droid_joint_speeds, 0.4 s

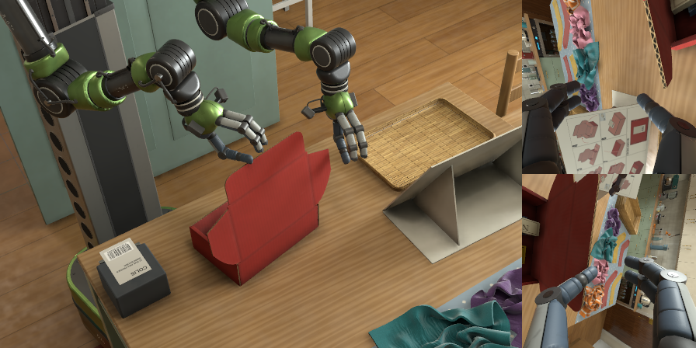R joints -19 14 107 2 -104 -6, 621 -15 331, 77 36 -53, 48 23 85, 37, tips 0 -25 144, 12 30 146, -12 29 146. L joints 4 22 80 3 -98 -28, 689 208 218, 65 -30 -70, -63 29 -72, 80, tips 0 49 145, 12 -48 146, -12 -48 146. Torso joints 792. Base. Camera 1490 -700 1293, -57 46 -68, 68 73 -7

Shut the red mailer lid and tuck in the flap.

[-0.05, -0.25, 0.06, -0.01, 0.22, 0.04, 0.60, 0.000, -0.014, 0.003, 0.000, 0.000, 0.000, 0.000, 0.000, 0.000, 0.00, 0.01, -0.03, 0.00, 0.01, 0.00, 0.37, 0.000, 0.000, 0.000, 0.000, 0.000, 0.000, 0.000, 0.000, 0.000, -0.001, 0.000, 0.000, 0.000]
